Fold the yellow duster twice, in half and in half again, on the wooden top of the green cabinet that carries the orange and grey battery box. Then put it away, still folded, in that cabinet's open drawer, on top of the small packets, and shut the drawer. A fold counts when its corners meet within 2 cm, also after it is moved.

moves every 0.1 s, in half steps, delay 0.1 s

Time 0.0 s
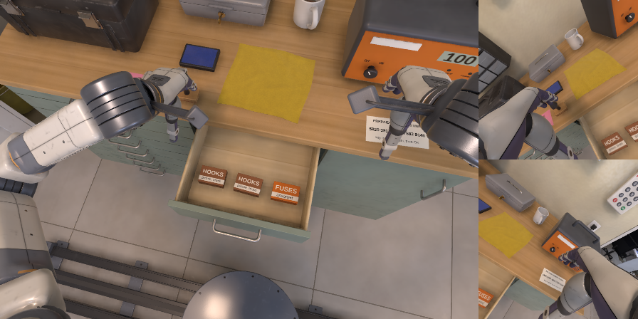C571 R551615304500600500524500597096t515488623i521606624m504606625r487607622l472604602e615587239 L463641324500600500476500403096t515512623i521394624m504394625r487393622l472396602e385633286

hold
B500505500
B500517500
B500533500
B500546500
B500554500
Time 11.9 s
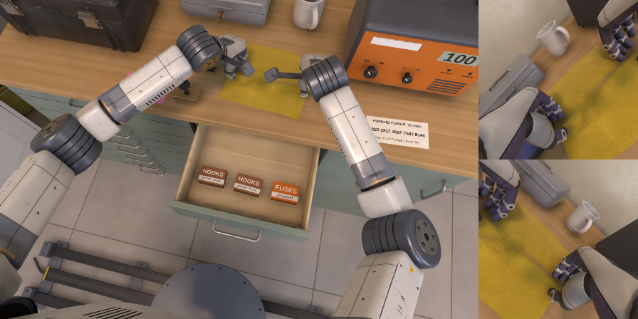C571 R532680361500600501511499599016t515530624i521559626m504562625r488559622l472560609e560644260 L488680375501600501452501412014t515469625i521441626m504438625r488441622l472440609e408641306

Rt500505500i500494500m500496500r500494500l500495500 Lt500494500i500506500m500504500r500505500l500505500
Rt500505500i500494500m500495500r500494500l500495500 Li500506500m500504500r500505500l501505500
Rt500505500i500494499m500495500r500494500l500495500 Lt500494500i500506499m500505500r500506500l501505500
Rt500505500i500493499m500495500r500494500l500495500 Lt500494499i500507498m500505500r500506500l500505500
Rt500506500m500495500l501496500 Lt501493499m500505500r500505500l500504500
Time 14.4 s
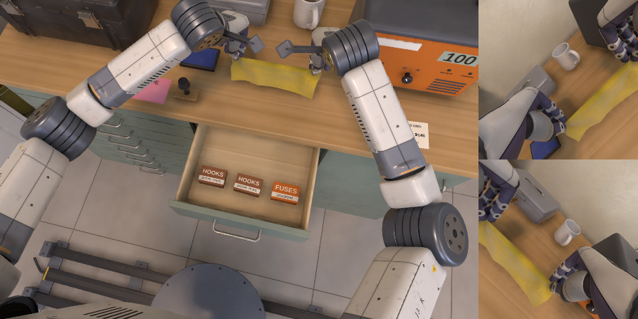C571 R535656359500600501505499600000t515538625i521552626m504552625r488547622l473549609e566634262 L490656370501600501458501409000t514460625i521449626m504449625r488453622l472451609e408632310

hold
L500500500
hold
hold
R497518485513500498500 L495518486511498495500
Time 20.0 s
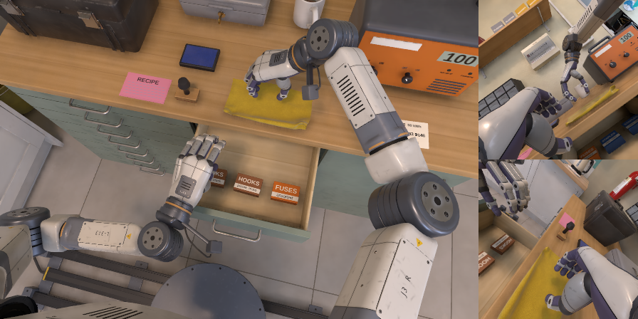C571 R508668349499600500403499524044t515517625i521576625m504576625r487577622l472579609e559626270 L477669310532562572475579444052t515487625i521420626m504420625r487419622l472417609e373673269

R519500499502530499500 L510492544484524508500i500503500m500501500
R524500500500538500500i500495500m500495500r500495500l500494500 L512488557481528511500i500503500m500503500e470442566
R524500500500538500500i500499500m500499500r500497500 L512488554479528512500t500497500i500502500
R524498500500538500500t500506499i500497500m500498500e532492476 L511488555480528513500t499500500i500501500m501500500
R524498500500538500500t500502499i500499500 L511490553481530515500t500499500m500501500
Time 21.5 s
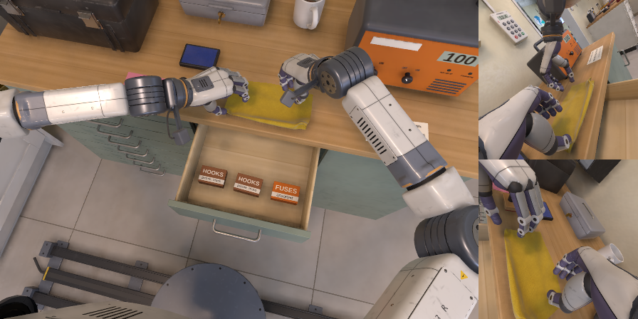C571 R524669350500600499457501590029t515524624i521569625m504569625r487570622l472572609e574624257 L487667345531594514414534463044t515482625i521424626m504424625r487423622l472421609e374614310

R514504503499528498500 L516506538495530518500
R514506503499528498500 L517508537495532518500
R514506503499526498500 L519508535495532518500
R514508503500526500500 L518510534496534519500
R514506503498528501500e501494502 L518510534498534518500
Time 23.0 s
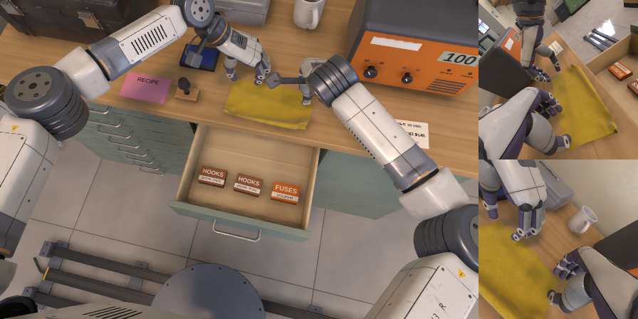C571 R531672351500600497505503600029t515524624i521569625m504569625r487570622l472572609e574625257 L495671363501600499401501516043t515482625i521424626m504424625r487423622l472421609e414616314

R500550500 L502552506
R501534502 L502536506
R499518498 L499520503
R499506498
Ri500501500 Lt499500500
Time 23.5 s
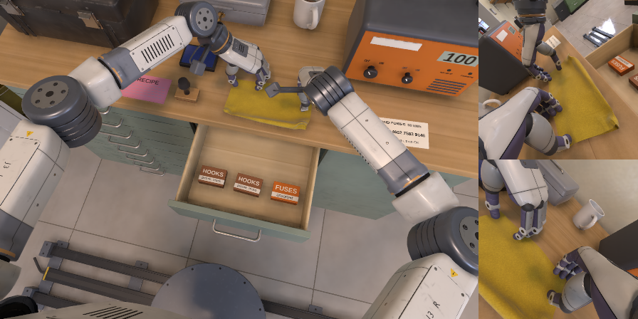C571 R531680351500600497505503600029t515524624i521569625m504569625r488570622l472572609e573628257 L495680364501600499401501515044t515483625i521424626m504424625r487423622l472421609e417620313

Rm500501500 L499508503500500500500
hold
Rt500504500i500497500m500496500r500495500l500495500 L501508502t500495500i500506500m500505500r500505500l500506500
hold
Rr500495500l500495500 L504508502i500506500m500505500r500505500l500505500
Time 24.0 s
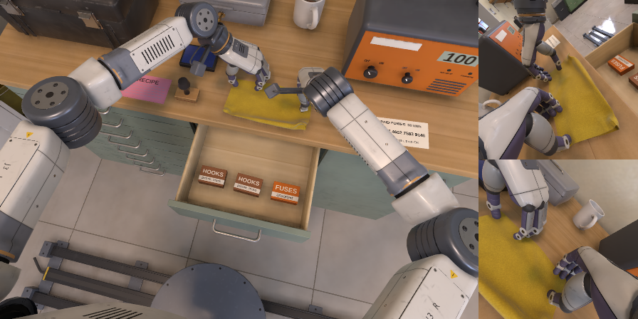C571 R531680351500600497505503600024t515526624i521567625m504566625r487567622l472568609e573628257 L495680364501600500401501515039t515482625i521428626m504428625r487427622l472426609e417620313

Rt500504500i500497500m500496500r500495500l500495500 L506508501t500495500i500506500m500505500r500505500l500505500
Ri500497500m500496500r500495500l500495500 L507508500t500494500i500506500m500505500r500505500l500505500
Rt500504500i500497500m500496500r500495500l500496500 L506508498i500506500m500505500r500505500l500505500
Rt500504500i500497500m500496500r500495500l500496500 L506508498t500494500i500507500m500505500r500505500l500505500
Rt500504500i500497500m500496500r500495500l500496500 L504508499t501493499i500507499m500505500r500505500l500505500
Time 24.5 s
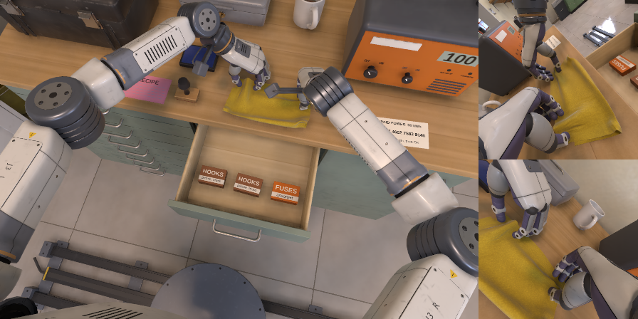C571 R530680351500600497505503600015t515531624i521562625m504560625r487559622l472562609e573628257 L497680364501600500401501515027t514477625i521435626m504435625r487434622l472433609e419620312

R503506501t500504500i500497500m500495500r500495500l500496500 L504508499t501493499i500508499m500505500r500505500l500505500
Rt500504500i500497500m500495500r500495500l500496500 L504508499t501494500i500507500m500505500r500505500l501505500
Rt500505500i500497500m500495500r500495500l500496500 L506508501t500496500i500506500m500505500r500505500l501505500
Rt500505500i500497500m500495500r500495500l500496500 L506508501t500496500i500506500m500505500r500505500l500505500
Rt500505500i500502500m500495500r500495500l500495500 L504508499t500495500i500507499m500505500r500505500l500505500
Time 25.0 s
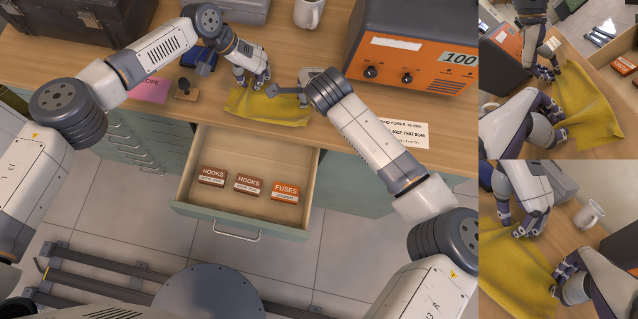C571 R531680351500600497505503600004t515536625i521558625m504553625r487552622l472555609e573628257 L498680364502600500401502515011t515469624i521444626m504442625r487442622l473441609e421620312

Rt500505500m500495500r500495500l500495500 L503508501t500495500i500507499m500505500r500505500l500505500
Rt500506500m500495500l500495500 L503508501t500495500i500506499m500505500r500506500l500505500
Rt500506500 L506508501t500494500i500505499m500505500r500506500l500505500
Rt500507499i500501500 Lt500494500m500505500r500506500l500505500
Rt501508498i500498500r500502500l500501500 Lt500493500m500505500l500504500
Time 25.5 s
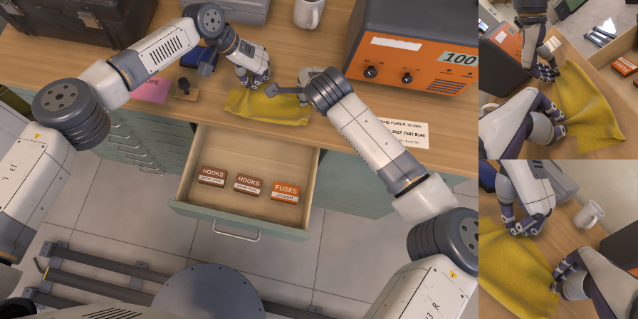C571 R530680351500600497505503600001t515539626i521561625m503549626r487547622l472549609e573628257 L499680364501600500401501515000t515465625i522451625m504450626r487450622l472449609e422620312

Rt501511496i500496499m501496498 Lt500495499m500501500
Rr500501500 Lt501490497i499505498m500502499
Lt501487496i499507497m501503498
hold
hold
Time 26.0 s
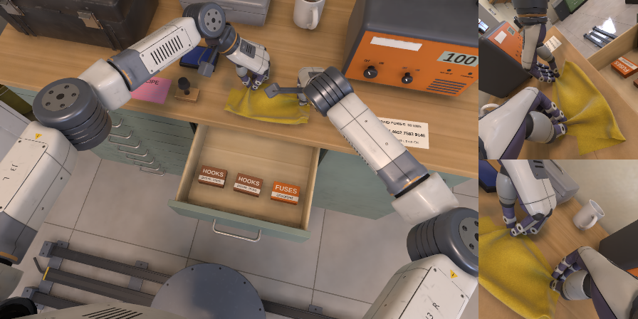C571 R531680351500600497505503600000t517542625i521558624m504549626r487548622l472550609e573628257 L499680364501600500401501515000t515463625i522450625m504451626r487453622l472451609e422620312

R497488492 L499484491m500503499e477484508
R494466484503500501500 L495458482
R490446478 L489432476
R487436473504500499500 L484424470
R487432473 L486420468
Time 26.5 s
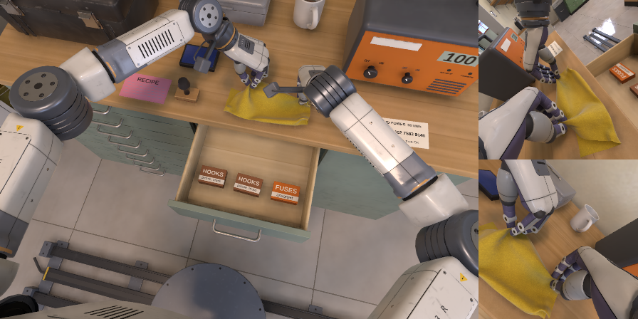C571 R529672348500600499505501600000t517543624i521558624m504549626r487548622l472550609e575626255 L498670360501600500401501515000t515463625i522450625m504451626r487453622l472451609e414615314

R490434475 L487424470e458454509
R489434476 L489426469e460454505
R489432476e506482498 L488428467e463454503
R488430475e511466498 L487424466
R488432475500500500500e508460502 L485426467
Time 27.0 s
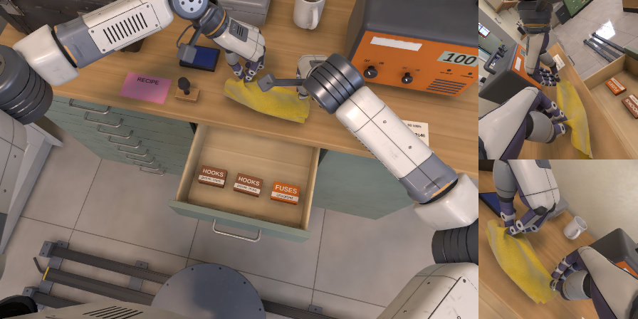C571 R526655341500600500505500600000t517543624i521558624m504549626r487548622l472550609e578620254 L495651352501600500401501515000t515463625i522450625m504451626r487453622l472451609e402604316

R487430477 L484428470
R487436477 L485432471
R490446482 L489442476
R493460486m500495498 L491458480
R496476493 L495478489
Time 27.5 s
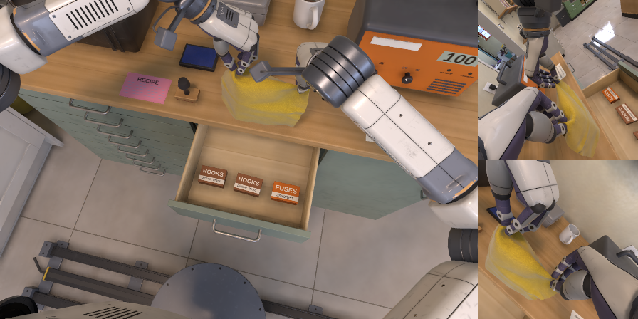C571 R523638335500600500505500600000t517543624i521558624m504549626r487548622l472550609e579611254 L491633344501600500401501515000t515463625i522450625m504451626r487453622l472451609e394594315

hold
hold
hold
hold
hold
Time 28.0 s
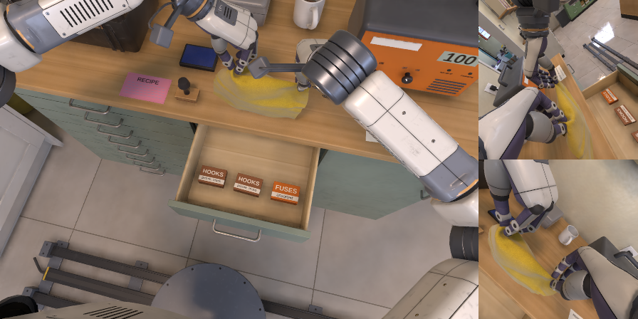C571 R523637335500600500505500600000t517543624i521558624m503549626r487548622l472550609e579611254 L491632344501600500401501515000t515463625i522450625m504451626r487453622l472451609e394594315

hold
L500500500
hold
hold
hold
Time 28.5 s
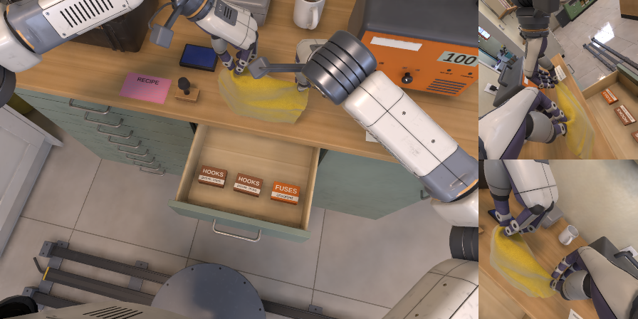C571 R523637335500600500505500600000t517543624i521558624m503549626r487548622l472550609e579611254 L491632344501600500401501515000t515463625i522450625m504451626r487453622l472451609e394594315

hold
hold
hold
hold
hold
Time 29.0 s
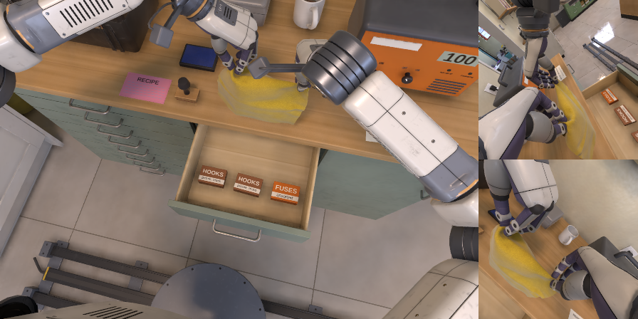C571 R523637335500600500505500600000t517543624i521558624m503549626r487548622l472550609e579611254 L491632344501600500401501515000t515463625i522450625m504451626r487453622l472451609e394594315

hold
hold
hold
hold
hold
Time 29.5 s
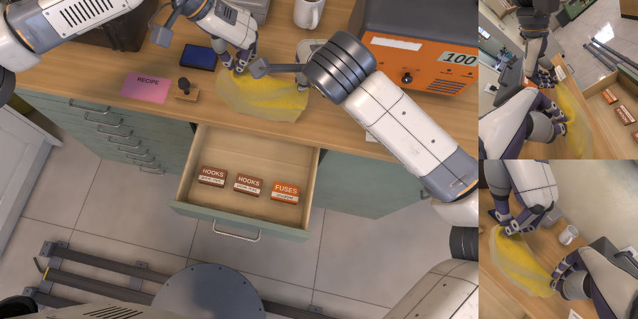C571 R523637335500600500505500600000t517543624i521558624m503549626r487548622l472550609e579611254 L491632344501600500401501515000t515463625i522450625m504451626r487453622l472451609e394594315

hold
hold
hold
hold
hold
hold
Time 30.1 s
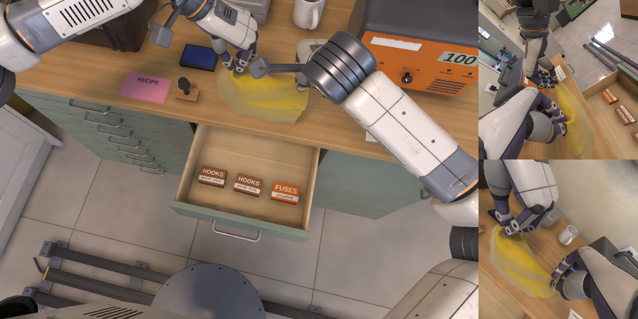C571 R523637335500600500505500600000t517543624i521558624m503549626r487548622l472550609e579611254 L491632344501600500401501515000t515463625i522450625m504451626r487453622l472451609e394594315

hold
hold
R494502473 L494502473
R487506448 L488506446e462490494
R483514432 L482514430e457490493
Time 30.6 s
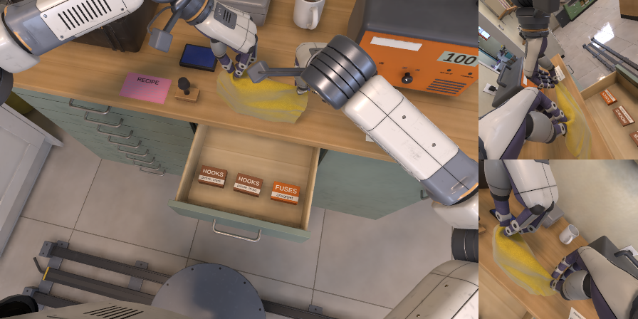C571 R522638330500600500505500600000t517543624i521558624m503549626r487548622l472550609e581612252 L490633339501600500401501515000t515463625i522450625m504451626r487453622l472451609e391593314

R482524435 L482522435
R487542448 L487542448
R493554468 L492556467
R498562494e504520488 L498564494
R504564517 L505564518500500500500
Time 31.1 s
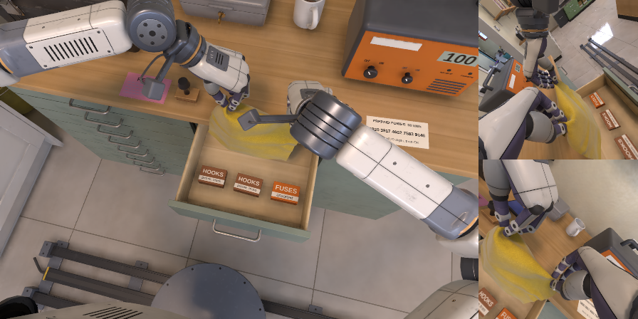C571 R519647319500600500505500600000t517543624i521558624m503549626r487548622l472550609e584615247 L487642327501600500401501515000t515463625i522450625m504451626r487453622l472451609e384595313

R510560539 L511562541504500499500e518526505
R513552552 L515556558507500500500
R516544559 L517546568509500499500
R515542562 L518546573511500498500
R515540565 L518544573513500498500
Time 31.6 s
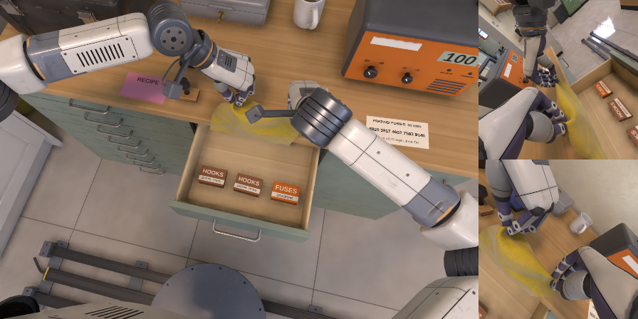C571 R522662332500600500505500600000t517543624i521558624m503549626r487548622l472550609e581622250 L490658342502600505401501515000t515463625i522450625m504451626r487453622l472451609e391604315

R515538565e478510525 L518544573513500498500
R519534567e476504528 L519542574513500498500
R520532569 L519542574515500497500
R516532571 L519542574517500496500
R518530573 L519540574517500496500
